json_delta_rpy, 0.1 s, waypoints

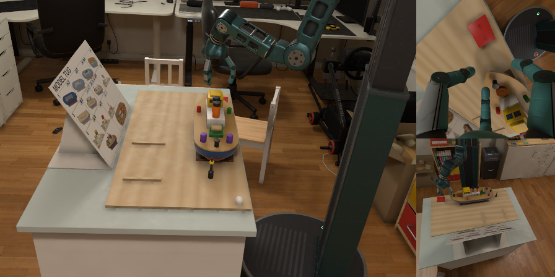R 453 -92 139, -2 0 -100, -70 72 1, 66, tips 0 -31 153, 54 31 153, -27 16 152. Base. Camera 105 1292 716, 21 -84 -51, -96 -28 6

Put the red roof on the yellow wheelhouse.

{"arm": {"position": {"x": 10.1, "y": -70.0, "z": -50.0}, "rotation": {"roll": -0.3, "pitch": -0.3, "yaw": -1.9}, "grip": 0.46, "thumb": {"thumb_x": 0.0, "thumb_y": -0.3, "thumb_z": 0.2}, "index": {"index_x": 0.3, "index_y": 0.2, "index_z": -0.3}, "middle": {"middle_x": -0.4, "middle_y": -0.2, "middle_z": -0.7}}}
